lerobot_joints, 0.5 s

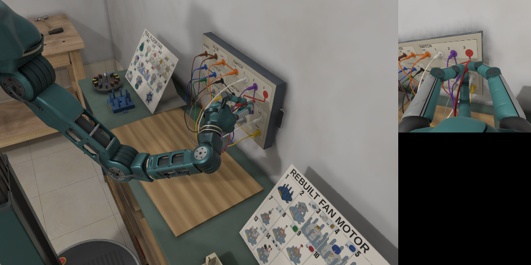R joints 42 35 80 112 -82 57, 640 -195 1219, 95 30 -2, 22 -74 -63, 6, tips 0 -9 153, 14 8 155, -8 4 153. Torso joints 724. Base. Camera 121 -834 1766, 38 67 -63, 88 -48 2
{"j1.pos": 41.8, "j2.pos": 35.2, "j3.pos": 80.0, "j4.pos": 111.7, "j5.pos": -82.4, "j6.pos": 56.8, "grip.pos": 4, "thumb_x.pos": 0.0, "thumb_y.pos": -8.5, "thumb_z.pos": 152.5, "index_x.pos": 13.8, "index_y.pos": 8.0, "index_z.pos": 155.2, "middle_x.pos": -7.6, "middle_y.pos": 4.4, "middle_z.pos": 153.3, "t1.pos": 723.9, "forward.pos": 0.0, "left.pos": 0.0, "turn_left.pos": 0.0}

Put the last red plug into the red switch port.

{"j1.pos": 39.2, "j2.pos": 36.1, "j3.pos": 78.3, "j4.pos": 110.9, "j5.pos": -80.3, "j6.pos": 55.1, "grip.pos": 0, "thumb_x.pos": 0.0, "thumb_y.pos": -7.7, "thumb_z.pos": 152.1, "index_x.pos": 8.5, "index_y.pos": 4.6, "index_z.pos": 152.6, "middle_x.pos": -1.5, "middle_y.pos": 0.7, "middle_z.pos": 150.1, "t1.pos": 724.0, "forward.pos": 0.0, "left.pos": 0.0, "turn_left.pos": 0.0}
